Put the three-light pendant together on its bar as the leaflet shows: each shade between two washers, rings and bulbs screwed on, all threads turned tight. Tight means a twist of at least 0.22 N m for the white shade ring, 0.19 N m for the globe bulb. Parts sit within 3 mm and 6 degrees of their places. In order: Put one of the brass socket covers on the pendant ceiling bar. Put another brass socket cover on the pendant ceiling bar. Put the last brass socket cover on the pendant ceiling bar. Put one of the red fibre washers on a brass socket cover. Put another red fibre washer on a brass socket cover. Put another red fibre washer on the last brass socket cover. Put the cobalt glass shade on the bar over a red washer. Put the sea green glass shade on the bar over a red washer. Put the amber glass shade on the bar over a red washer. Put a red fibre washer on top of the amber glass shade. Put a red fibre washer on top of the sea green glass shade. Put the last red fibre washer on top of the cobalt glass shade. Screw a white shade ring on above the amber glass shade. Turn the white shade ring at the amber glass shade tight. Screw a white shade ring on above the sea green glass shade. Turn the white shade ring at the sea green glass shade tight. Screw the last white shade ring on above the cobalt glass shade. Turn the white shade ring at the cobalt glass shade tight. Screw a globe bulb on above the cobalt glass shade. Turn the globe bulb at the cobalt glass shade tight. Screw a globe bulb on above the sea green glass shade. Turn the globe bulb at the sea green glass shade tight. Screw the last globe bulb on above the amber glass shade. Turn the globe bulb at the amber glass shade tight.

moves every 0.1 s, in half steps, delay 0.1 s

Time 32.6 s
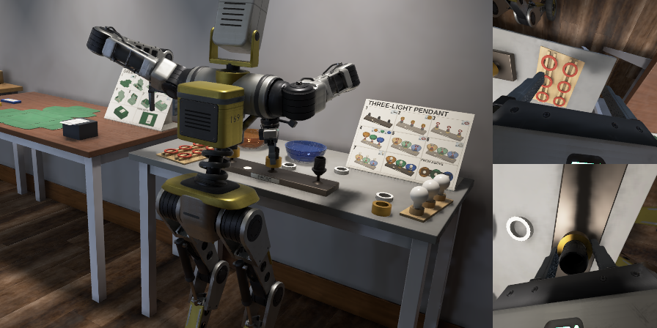C518 R533634676515599499488501401059e584550646 L424603723500600500416500555110e382532666

R502502500500500500515
hold
hold
hold
R498484500
R500460500
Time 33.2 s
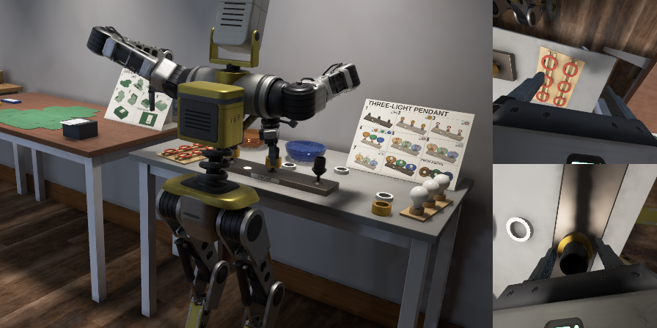C518 R534634676515599499488501401074e584550646 L424603723500600500416500555110e382532666

R500432500500500500506
R502410498e509446479
R519414483500500502500e524446463
R547442457499500504500
R570470438
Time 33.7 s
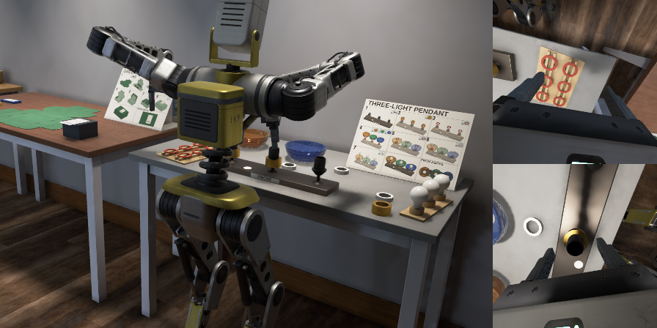C518 R535616675514599499488501401080e587540641 L424603723500600500416500555110e382532666

R579488431499500504500
R579500431499500504500
R580506429
R580508429500500502500e553512389
R579510431499500504500e545516379
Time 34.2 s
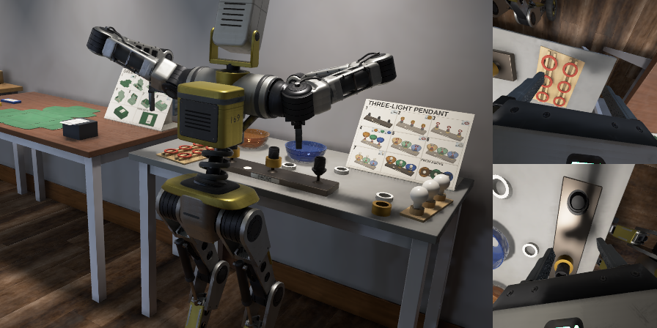C518 R553612659511599500488501401080e606539616 L424603723500600500416500555110e382532666

R579510431
R579508431500500502500
R579508431500500502500
R580510429498500502500
R582510429498500502500
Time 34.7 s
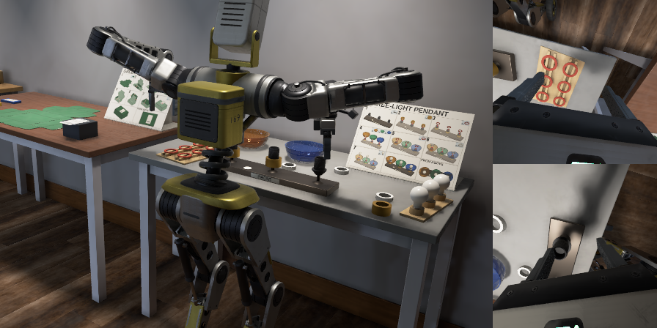C518 R577615638507600500488501401080e615547580 L424603723500600500416500555110e382532666

R581508431500500502500
R581510431500500502500
R581512431500502502500
R579518431500502502500
R579526433497500504500e450544432
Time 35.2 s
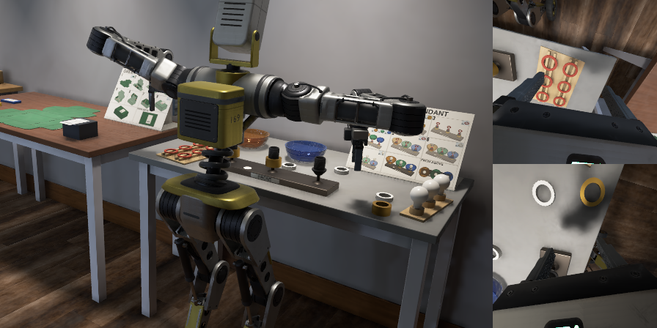C518 R598617619504600501488501401080e605562547 L424603723500600500416500555110e382532666

R572540438497500504500
R562558449500500502500
R544564462500500502500
R523552479
R509532493
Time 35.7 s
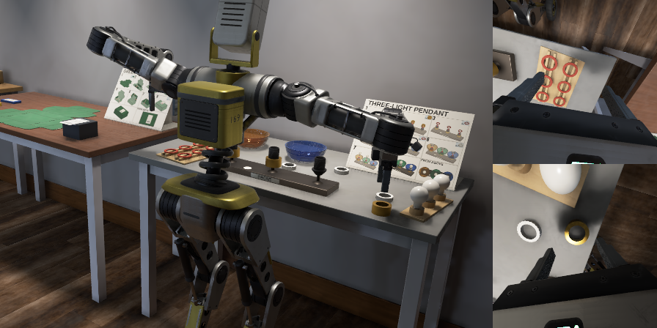C518 R615630604501600501488501401080e594570535 L424603723500600500416500555110e382532666

R502514498
hold
hold
hold
R498516500
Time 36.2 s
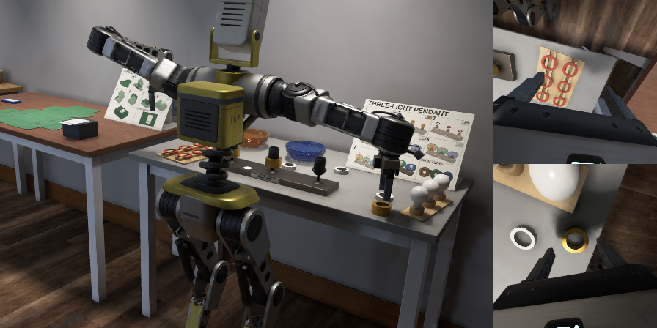C518 R616634603501600500488501401080e594569534 L424603723500600500416500555110e382532666

R498534500500500502500
R498542500e513480510
R498542500e514478512
R500536500e512486512
R500528502e510492512
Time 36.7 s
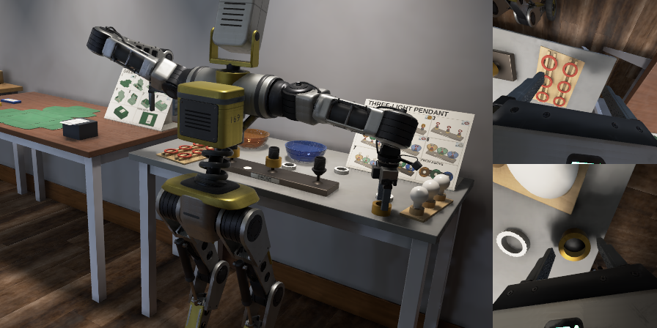C518 R616643603500600500488500401080e597566536 L424603723500600500416500555110e382532666

R500516500
hold
hold
R500498500500500500472
hold
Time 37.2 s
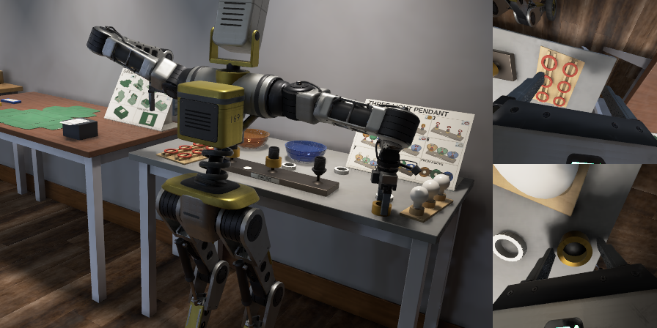C518 R616646603500600500488500401080e598565538 L424603723500600500416500555110e382532666

hold
hold
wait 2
R493478507500500500490
R483456518
R466444537
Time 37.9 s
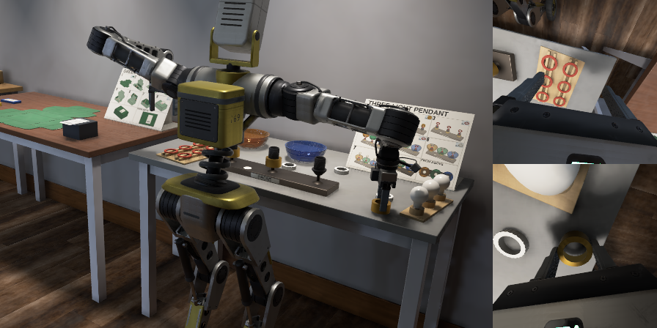C518 R615643604500600500488500401059e598565537 L424603723500600500416500555110e382532666

R451442555
R442444564
R439446566
R437448567
R437450567
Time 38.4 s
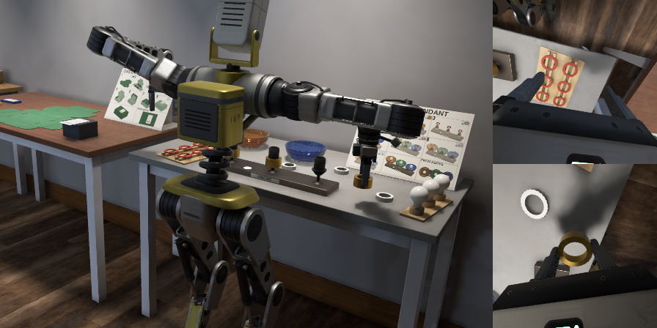C518 R601628619500600500488500401059e604562546 L424603723500600500416500555110e382532666

R437450567
R437450567e533464590
R437452567e526456597
R437456569e516454606
R437462571e508458608
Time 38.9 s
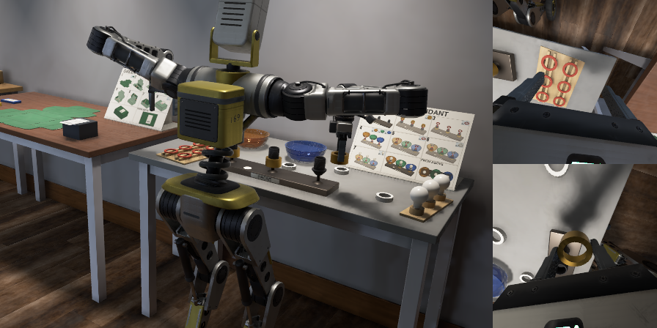C518 R584614637500600500488500401059e614553570 L424603723500600500416500555110e382532666

R437472567e501464601
R454494548
R474512526
R490514513
hold
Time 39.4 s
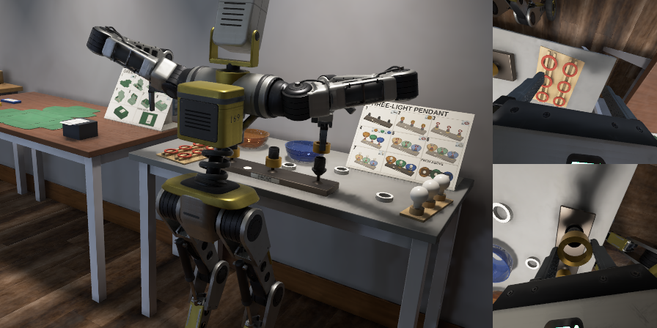C518 R572612650500600500488500401059e614546593 L424603723500600500416500555110e382532666

R500500500
hold
R500502500
R502518500
R502538500
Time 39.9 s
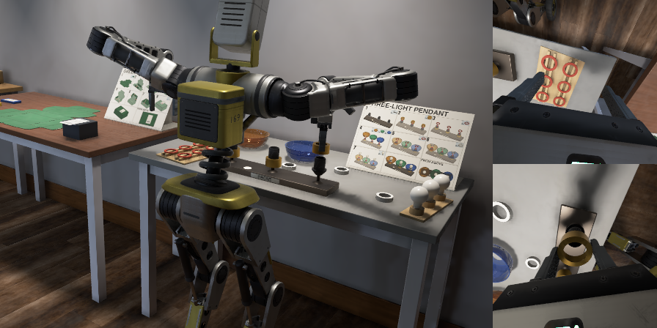C518 R572612651500600500488500401059e614547593 L424603723500600500416500555110e382532666

R502550498
R502552500
R500542500
R500534500
R500534500
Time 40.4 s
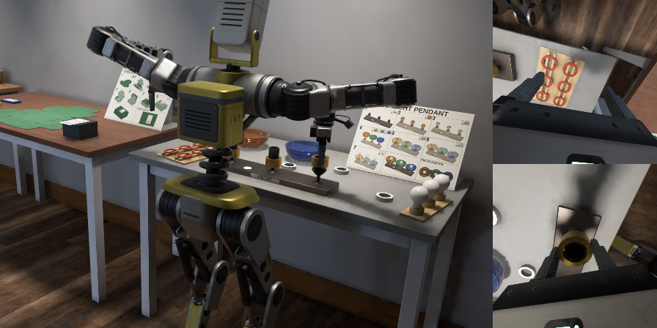C518 R572625651500600500488500401059e615552595 L424603723500600500416500555110e382532666

R500540500e498512512
R500538500
R500530500
R500516500
hold
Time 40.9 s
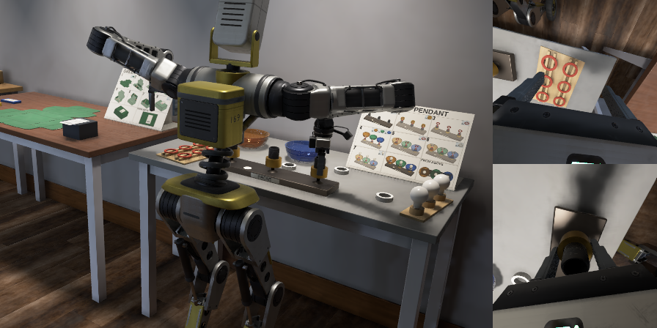C518 R572634651500600500488500401059e615556597 L424603723500600500416500555110e382532666

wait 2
L502500502500502500500
L505504507500508500500
L512508512498514498500e495528519
L519510519499520496500e494546529
L526510528499528496500e494558540
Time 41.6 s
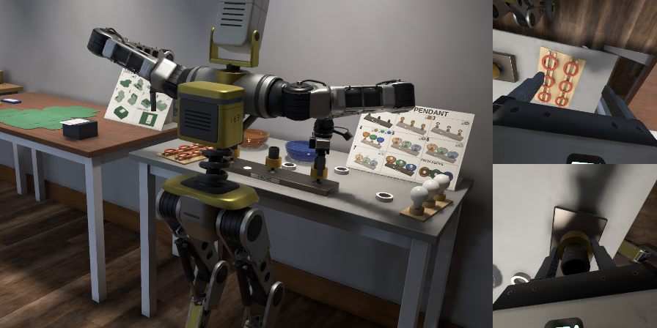C518 R572634651500600500488500401059e615556597 L425603724500600500418500558110e382535668

L534512531498534498500e500564551
L543510537500538498500e509564558
L551508538500542498500e519566564
L557504539500544498500e528564567
L563500540502544500500
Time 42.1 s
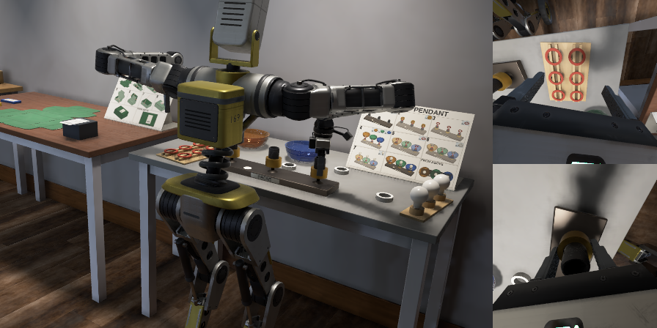C518 R572634651500600500488500401059e615556597 L435606733503600498443504582110e383552682

L565494536502544500500
L564490532502540500500
L559488527504536503500e548532554
L552486520504532503500
L542486517504524503500
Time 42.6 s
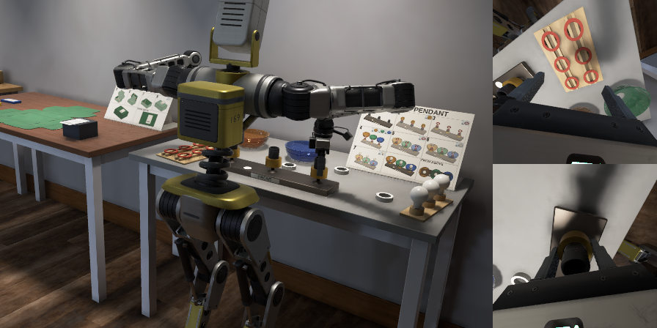C518 R572634651500600500488500401059e615556597 L452605742502600498478502598110e396565700

L529490510502516502500
L516494504502510502500
L506498501
hold
hold
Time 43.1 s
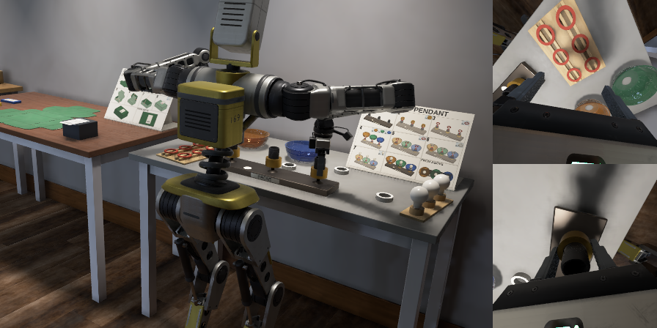C518 R572634651500600500488500401059e615556597 L459602745500600500493500600110e402568705

R500500500500500500515 L483518491500496498462
R500496500 L465540480500492498500
R500474500 L448558470500490500500
R500446498 L441568465500488500500
R503422494 L435574462500486500500
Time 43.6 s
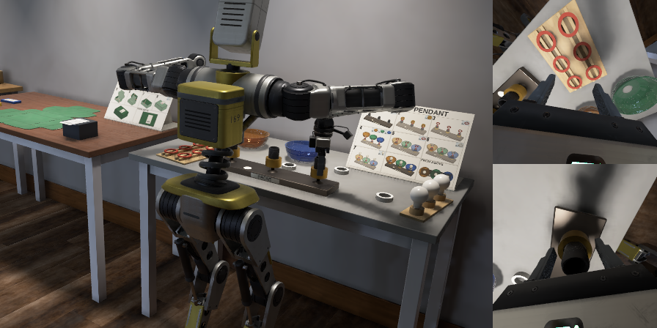C518 R572632651500600500488500401074e615555597 L453610741500600500488500599072e395565699

R512412486 L435574462500486500500
R534432461 L437574464500488500500
R556458436 L439568464500488500500
R567474421 L452552470500490500500
R569480419 L468534481
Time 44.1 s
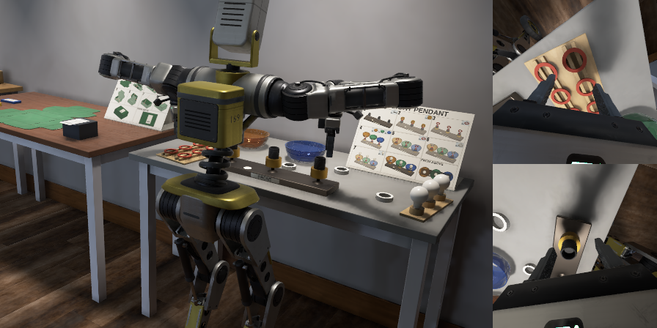C518 R579614643500600501488501401074e615551580 L435630731500600500476500597072e384554685

R571484420 L485518492498498500500
R571484420
R571484420
R571484420
R571484420e450540430
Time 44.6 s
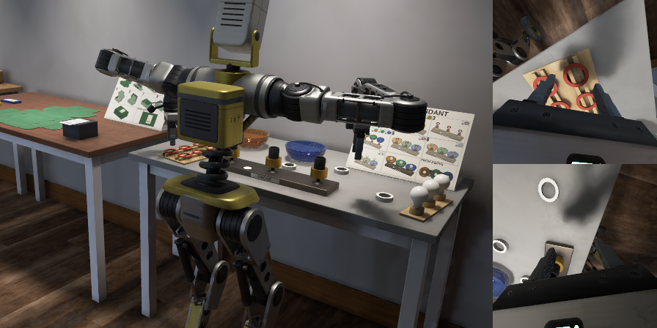C518 R596609623500600501488501401074e606560549 L431635728500600500473500596072e383551682

R571484420e454542444
R571484420
R566486423e463516464
R553488441e475498476
R536492461e484490483
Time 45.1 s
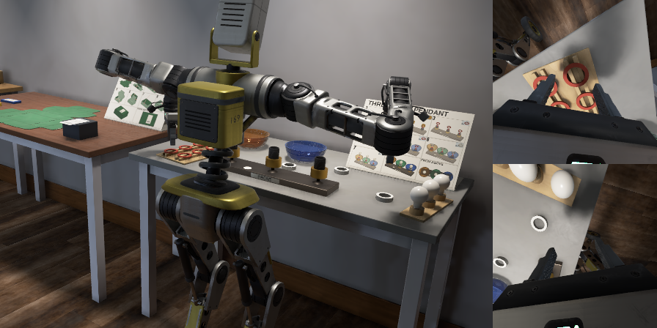C518 R616604600499600501488501401074e593569534 L431634729500600500473500596072e383552682

R519496481e493490493
R507500493
hold
hold
L500522502
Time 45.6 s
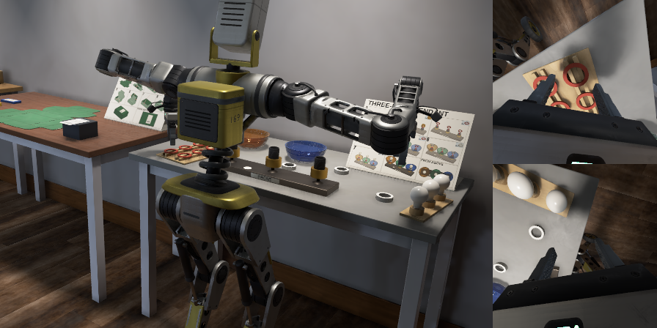C518 R621603594500600500488500401074e591568531 L431635729500600500473500596072e383551683

L500544502
L500548502
L500538502502500500500
L500522500
hold
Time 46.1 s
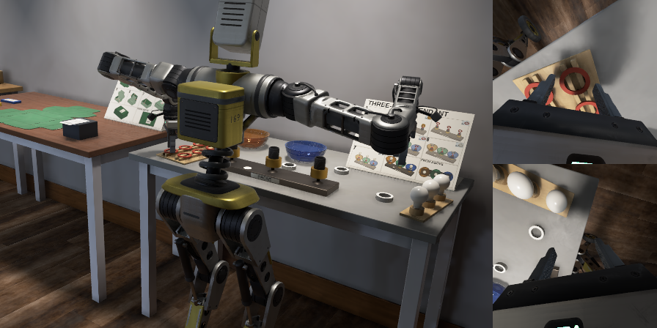C518 R621603594500600500488500401074e591568531 L431644729500600500473500596072e385555685

L500500500
L500500500500500500478
hold
hold
hold
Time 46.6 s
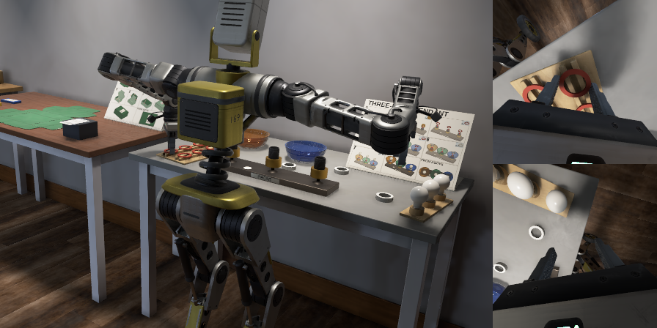C518 R621603594500600500488500401074e591568531 L431645729500600500473500596056e385555686

hold
L500500500500500500492
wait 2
L511478496500500500490
L526456490
L550446479
L574448469
L587450463
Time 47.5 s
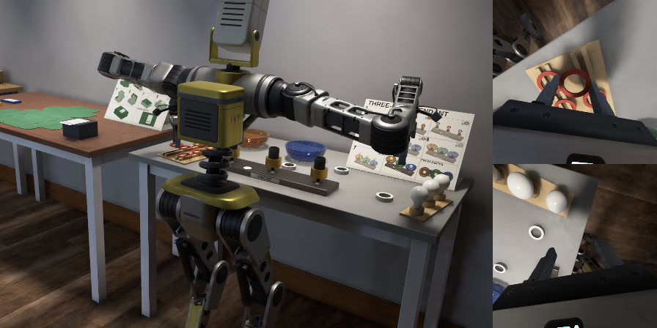C518 R621603594500600500488500401074e591568531 L439636726500600500473500596056e385554685

L589452461
L589454463
L589456463
L589456461e552546558
L589456461e565546563
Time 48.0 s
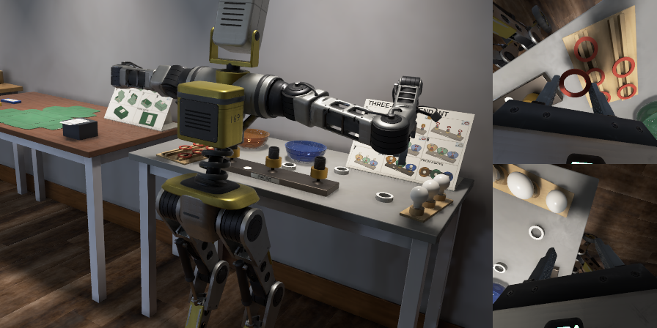C518 R621603594500600500488500401074e591568531 L460624716500600500473500596056e392565695

L589456463e581542565
L591460461
L593468462
L589480463e597508551
L563498471e568488533
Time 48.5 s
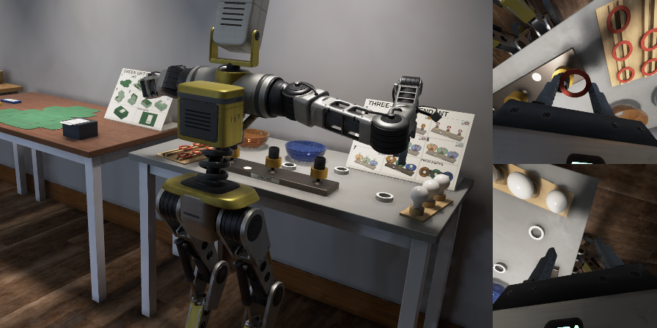C518 R621603594500600500488500401074e591568531 L487612705500600500473500596056e416576712

L535514483e532488515
L515514492e509492505
L504506499e498498502
hold
hold
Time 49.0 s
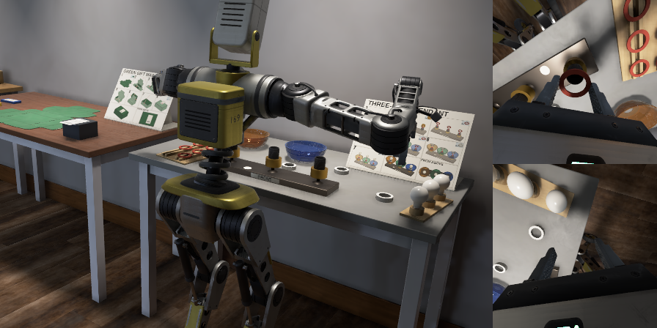C518 R621603594500600500488500401074e591568531 L494614701500600500473500596056e426573717

L500518500
L500534500
L500538500
L500534500
L498536500
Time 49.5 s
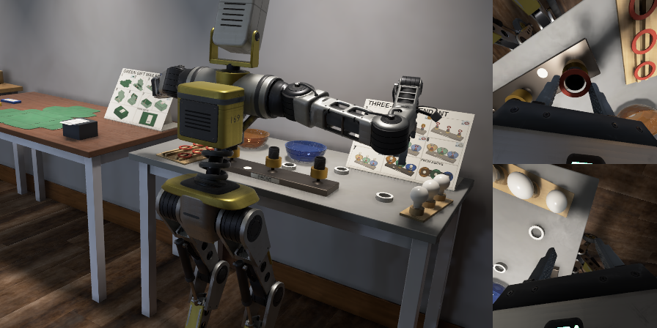C518 R621603594500600500488500401074e591568531 L494620701500600500473500596056e425576716

L500538500
L500536502
L500530500
L500516500
hold
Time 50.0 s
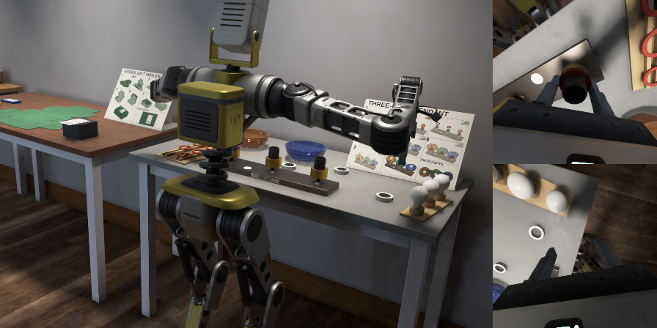C518 R621603594500600500488500401074e591568531 L494629701500600500473500596056e424580715

L500500500
hold
L500500500500500500511
hold
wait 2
L500496500
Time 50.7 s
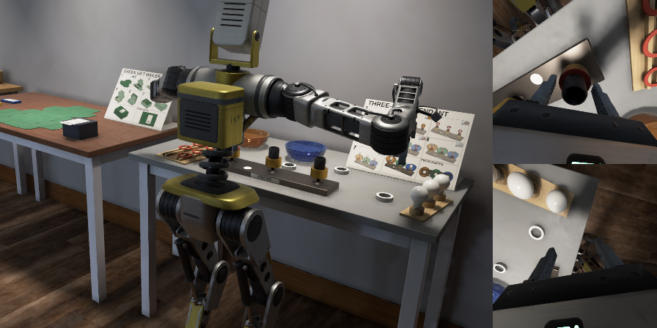C518 R621603594500600500488500401074e591568531 L494630702500600500473500596067e424580715

L500472500
L496448499500500498505
L475440504
L450450511
L426482523500500502500
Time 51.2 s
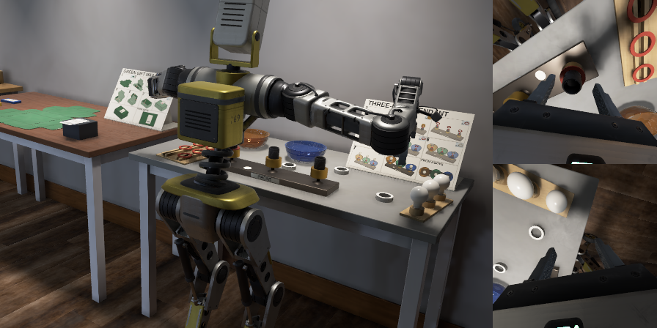C518 R621603594500600500488500401074e591568531 L491619702501600500473500596072e421576715

L411514537
L411528553
L415530564
L422532571
L428532576
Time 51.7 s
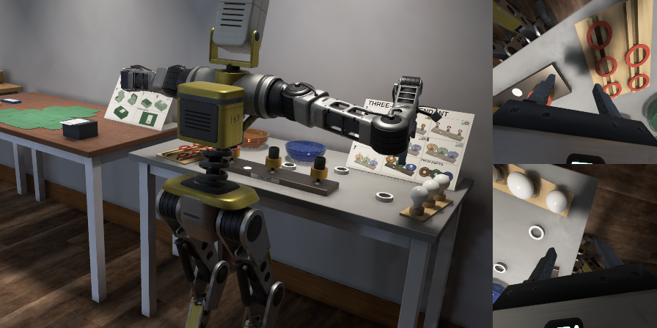C518 R621603594500600500488500401074e591568531 L470622713500600500473500596072e399568702

L431532581
L433530581
L433530581
L438528578
L452522562
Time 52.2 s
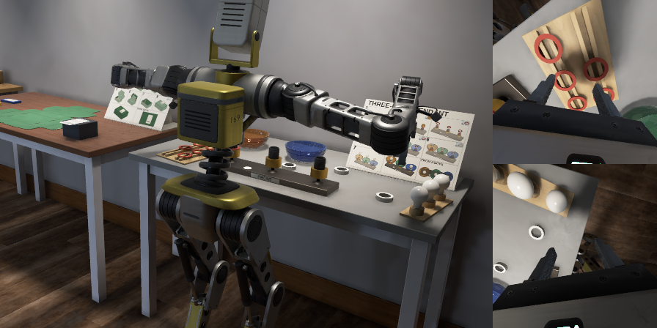C518 R621603594500600500488500401074e591568531 L450632737500600500473500596072e392565696

L470514540
L485506520
hold
L502500500
hold
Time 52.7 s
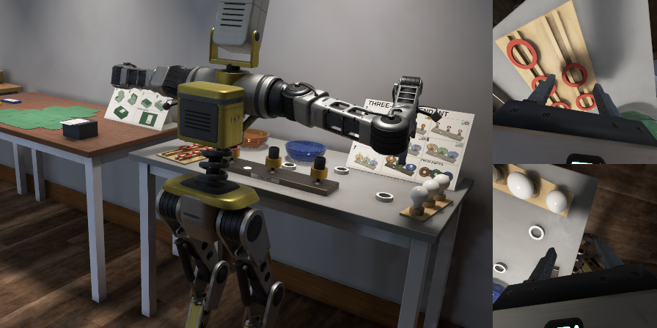C518 R621603594500600500488500401074e591568531 L444634745500600500473500596072e392565696

hold
hold
L500522500
L500544500
L500550500
L500540500
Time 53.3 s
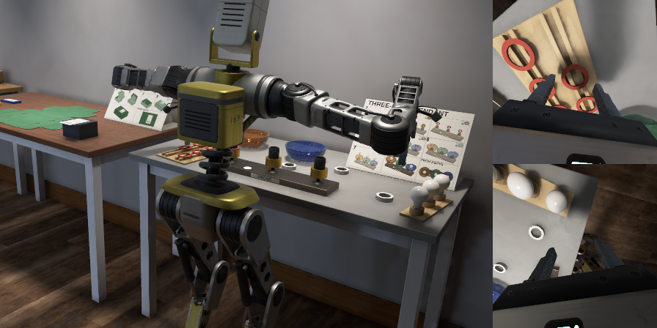C518 R621603594500600500488500401074e591568531 L444639745500600500473500596072e393566697

L500522500
hold
L500500500
L500498500500500500478
hold
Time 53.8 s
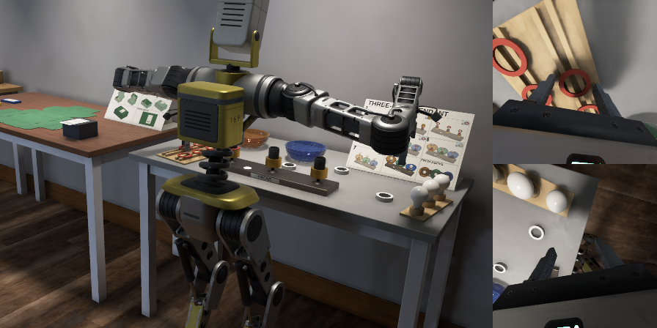C518 R621603594500600500488500401074e591568531 L444645745500600500473500596072e394568697

hold
L500500500
hold
L500500500500500500492
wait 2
L513480496500500500490
L528460490
L557456482
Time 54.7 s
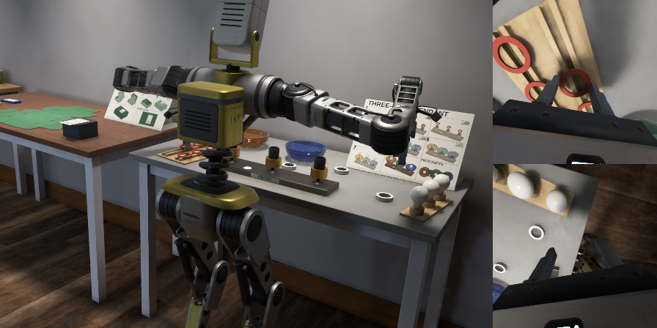C518 R621603594500600500488500401074e591568531 L446642744500600500473500596056e394568697

L583462474e530510529
L596468470e541514537
L596470468e545518537
L596472466e551522538
L595470464e559520539
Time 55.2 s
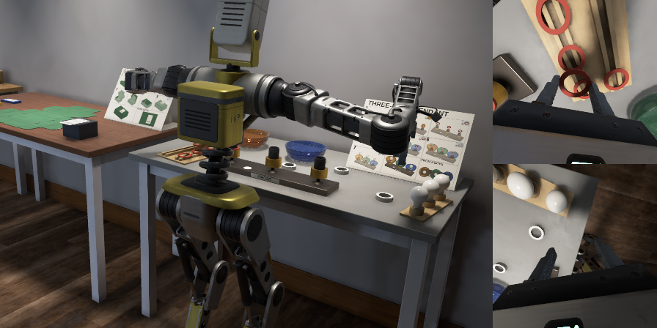C518 R621603594500600500488500401074e591568531 L469632736500600500473500596056e402571705

L593470458e563516538
L590472451
L587472448
L585472444
L582470440
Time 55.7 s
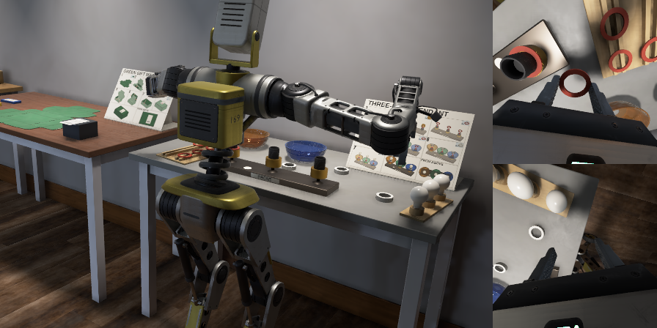C518 R621603594500600500488500401074e591568531 L493624724500600500473500596056e420575714

L579470435
L573470430
L570472426e585494513
L566472423e581474512
L563472419e584460509
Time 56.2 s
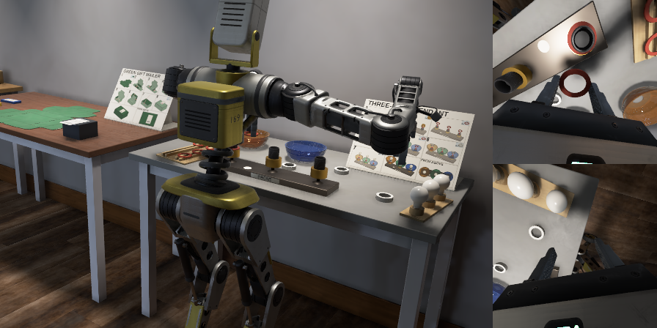C518 R621603594500600500488500401074e591568531 L513616705500600500473499596056e442576720

L559474416e585458503
L557476416e586472495
L555486415
L553498419
L537512443
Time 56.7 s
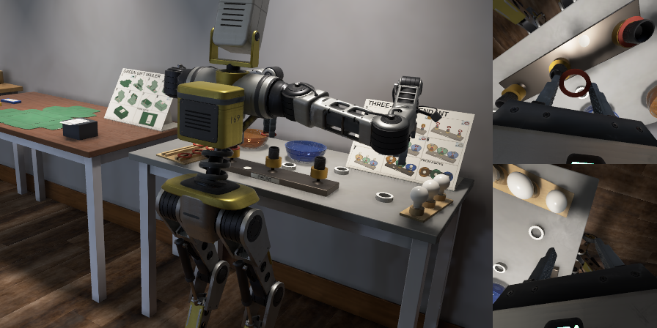C518 R621603594500600500488500401074e591568531 L529610682500600500473499596056e466568719

L519522470
L506518489
L502508498
hold
L500500500
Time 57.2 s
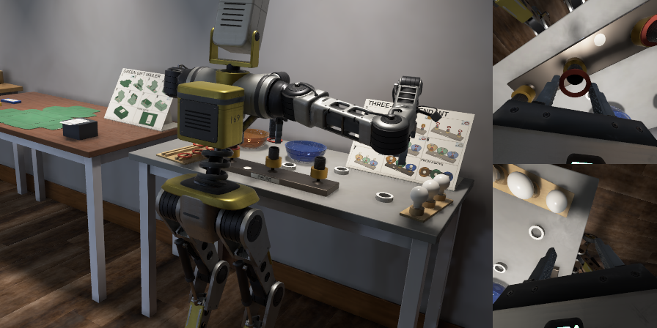C518 R621603594500600500488500401074e591568531 L533614676500600500473500596056e474570716

L500502500
L500518500
L500534500
L500536502
L500532502
L500536500
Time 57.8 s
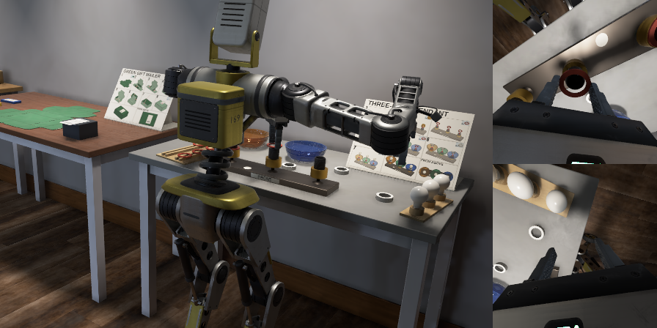C518 R621603594500600500488500401074e591568531 L533619676500600500473500596056e474573716

L500538500
L500536500
L500530500
L500518500
hold
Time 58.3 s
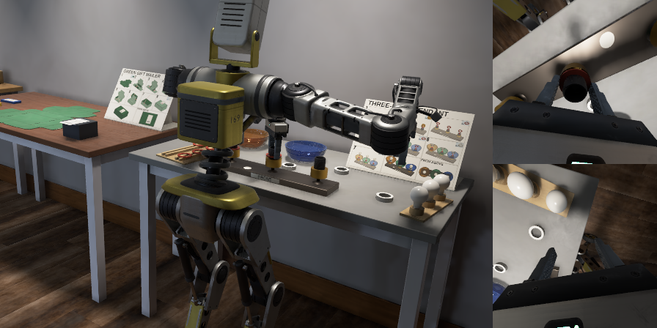C518 R621603594500600500488500401074e591568531 L533629676500600500473500596056e473578715

hold
hold
L500500500500500500511
hold
hold
